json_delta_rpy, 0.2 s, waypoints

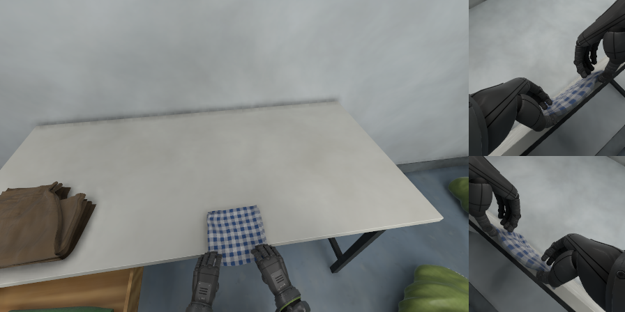R 350 -64 810, 69 34 -64, 59 25 77, 19, tips 12 24 104, 18 55 105, 3 55 105, -11 55 102, -23 57 92. L 334 47 812, 75 -15 -64, -64 8 -76, 19, tips 12 -24 104, 18 -55 105, 3 -55 105, -11 -55 102, -23 -57 92. Base. Head 0 46. Camera 132 0 1453, 70 0 -72, 0 -100 0

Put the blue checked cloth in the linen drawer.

{"right": {"position": {"x": 2.0, "y": 0.0, "z": -4.0}, "rotation": {"roll": -0.1, "pitch": 0.7, "yaw": 0.0}, "grip": 0.35, "thumb": {"thumb_x": -0.1, "thumb_y": -4.3, "thumb_z": 0.0}, "index": {"index_x": 0.0, "index_y": 4.8, "index_z": 0.0}, "middle": {"middle_x": 0.0, "middle_y": 4.9, "middle_z": 0.0}, "ring": {"ring_x": 0.0, "ring_y": 4.5, "ring_z": 0.0}, "little": {"little_x": 0.0, "little_y": 6.1, "little_z": 0.0}}, "left": {"position": {"x": 2.0, "y": 0.0, "z": -6.0}, "rotation": {"roll": 0.0, "pitch": 0.7, "yaw": 0.0}, "grip": 0.36, "thumb": {"thumb_x": 0.0, "thumb_y": 6.0, "thumb_z": 0.0}, "index": {"index_x": 0.0, "index_y": -4.4, "index_z": 0.0}, "middle": {"middle_x": 0.0, "middle_y": -6.1, "middle_z": 0.0}, "ring": {"ring_x": 0.0, "ring_y": -6.1, "ring_z": 0.0}, "little": {"little_x": -1.0, "little_y": -5.6, "little_z": 0.0}}, "base": {"forward": -0.4, "left": 0.3, "turn_left": 0.0}}
